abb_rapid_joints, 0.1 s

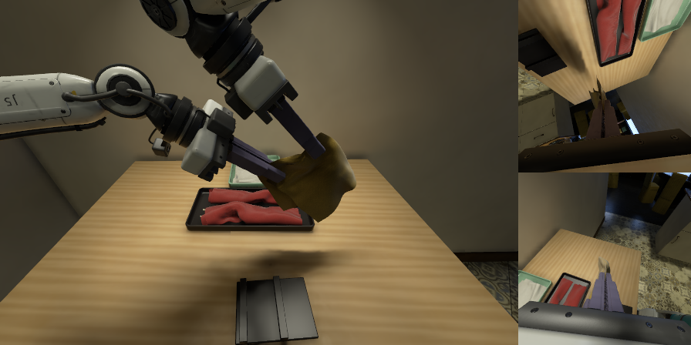R joints 141 -11 -124 68 123 -111 -48, 455 -91 299, 14 -66 -74, -98 -20 -1, 3. L joints 114 41 -101 106 -52 39 136, 472 -33 236, 16 -79 -60, 97 0 26, 3. Torso joints 316. Base. Head 0 34. Camera 158 0 453, 82 0 -57, 0 -100 0
T_ROB_R: MoveAbsJ [141.2,-11.0,-124.0,68.0,123.0,-110.9,-48.1], vmax, fine, tool0;
T_ROB_R: g_MoveTo 2.7;
T_ROB_L: MoveAbsJ [113.7,40.8,-101.2,105.9,-52.1,38.8,136.4], vmax, fine, tool0;
T_ROB_L: g_MoveTo 2.8;
Set_torso [315.7];
Set_base [0.0,0.0,0.0];
Set_head [0.0,34.5];

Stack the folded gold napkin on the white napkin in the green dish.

T_ROB_R: MoveAbsJ [141.5,-11.6,-124.3,69.5,121.7,-111.0,-48.2], vmax, fine, tool0;
T_ROB_R: g_MoveTo 0.0;
T_ROB_L: MoveAbsJ [114.2,41.7,-103.4,109.3,-53.5,33.3,142.3], vmax, fine, tool0;
T_ROB_L: g_MoveTo 0.0;
Set_head [0.1,34.6];
